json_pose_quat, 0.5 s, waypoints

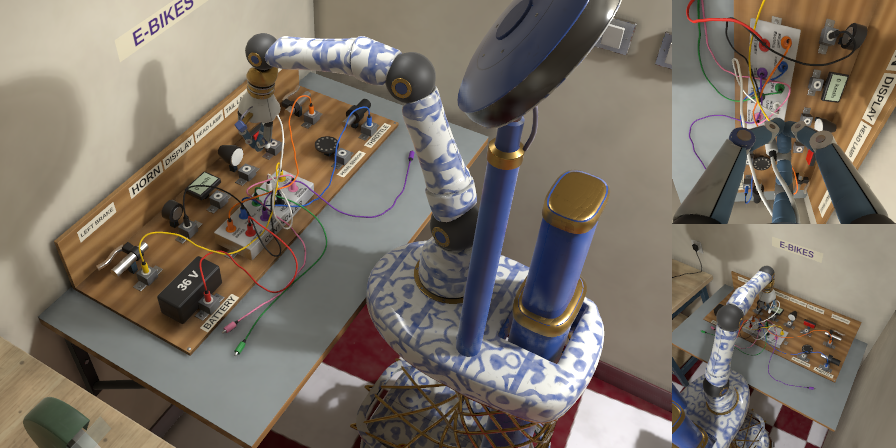R 556 34 242, 12 6 -99, 93 -35 10, 1, tips 0 -7 149, 2 5 148, -12 7 147. Base. Camera -342 1078 1387, 38 -58 -72, -84 -54 -1
{"arm": {"position": [0.556, 0.034, 0.242], "rotation": [0.010, 0.819, 0.570, 0.069], "gripper": 0.001, "thumb": [0.000, -0.007, 0.149], "index": [0.002, 0.005, 0.148], "middle": [-0.012, 0.007, 0.147]}, "base": [0.000, 0.000, 0.000]}

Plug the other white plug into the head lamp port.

{"arm": {"position": [0.493, 0.102, 0.250], "rotation": [-0.046, 0.920, 0.384, 0.060], "gripper": 0.000, "thumb": [0.000, 0.000, 0.146], "index": [0.000, 0.000, 0.146], "middle": [-0.003, 0.002, 0.147]}}
